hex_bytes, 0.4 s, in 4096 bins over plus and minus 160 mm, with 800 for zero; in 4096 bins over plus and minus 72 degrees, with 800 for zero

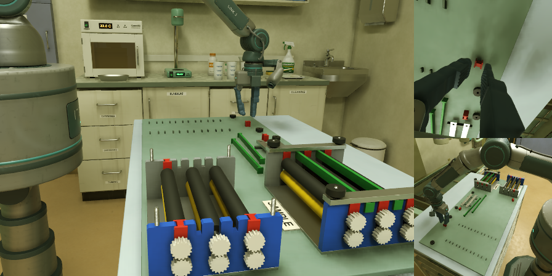R 160 237 1130, 1 100 0, 99 -1 14, 23. Base. Camera 296, 0 28 96, 100 -1 0

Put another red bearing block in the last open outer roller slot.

7FF803949800800800BEC800800800
